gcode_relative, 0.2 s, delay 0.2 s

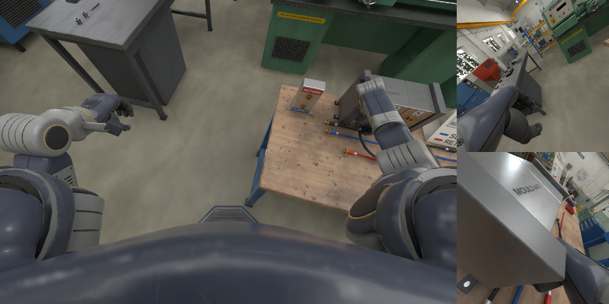R 505 -590 923, -3 1 -100, -17 -99 -1, 11, tips 15 33 124, 21 60 126, 4 58 126, -13 55 122, -28 55 109. L 384 298 1153, 21 -1 -98, -98 0 -21, 25, tips 15 -27 124, 21 -67 125, 5 -67 125, -12 -68 121, -27 -70 109. Base. Head 0 66. Camera 91 0 1576, 41 0 -91, 0 -100 0

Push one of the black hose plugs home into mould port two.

T1 G91 G1 X5.1 Y0.5 Z-0.6 A0.1 B0.6 C-0.4 S0.0
T1 M100 (thumb) 1.0 8.7 -5.6
T1 M100 (index) -1.1 -5.2 -1.9
T1 M100 (middle) 0.3 -3.8 -1.1
T1 M100 (little) -0.1 -1.1 0.7
T2 G91 G1 X0.0 Y0.0 Z0.0 A0.0 B0.0 C0.0 S25.6
